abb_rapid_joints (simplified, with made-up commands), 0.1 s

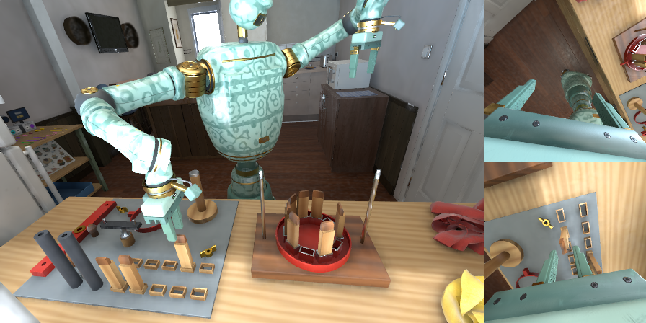R joints 72 85 -81 101 -122 91 -56, 381 -498 158, -1 0 -100, 71 -70 -1, 30. L joints 138 53 -109 111 158 -118 95, 398 256 427, 0 0 -100, 0 -100 0, 110. Torso joints 377. Base. Camera 819 -569 543, -74 49 -47, 59 80 -9
T_ROB_R: MoveAbsJ [71.7,84.7,-81.2,100.8,-122.0,91.5,-55.9], v10, fine, tool0;
T_ROB_R: g_MoveTo 29.9;
T_ROB_L: MoveAbsJ [138.0,53.1,-109.4,111.0,158.3,-118.0,94.9], v10, fine, tool0;
T_ROB_L: g_MoveTo 110.0;
Set_torso [376.8];
Set_base [0.0,0.0,0.0];

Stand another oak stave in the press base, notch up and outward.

T_ROB_R: MoveAbsJ [71.3,84.4,-81.4,100.6,-121.9,90.9,-55.8], v20, fine, tool0;
Set_base [-0.1,0.0,0.0];
